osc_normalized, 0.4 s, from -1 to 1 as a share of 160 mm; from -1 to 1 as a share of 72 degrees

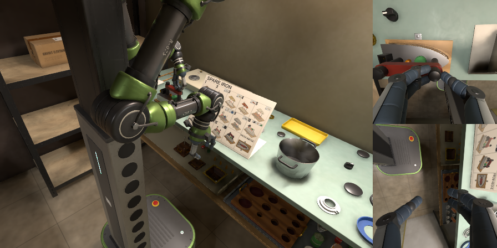R 161 -217 164, 31 1 -95, 95 4 31, 49, tips 0 -34 146, 12 32 147, -12 32 147. L 469 278 148, 0 0 -100, -7 -100 0, 18, tips 0 19 145, 12 -16 147, -12 -15 147. Base. Camera -364 -641 775, 57 58 -59, 73 -68 4

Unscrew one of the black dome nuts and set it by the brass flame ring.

[0.000, 0.000, 0.000, 0.000, 0.000, 0.000, 0.21, 0.000, 0.000, 0.000, 0.000, 0.000, 0.000, 0.000, 0.000, 0.000, 0.005, 0.004, 0.000, 0.002, 0.005, 0.645, 1.00, 0.000, -0.030, -0.016, 0.000, 0.027, -0.009, 0.000, 0.035, -0.011, 0.000, 0.000, 0.000]
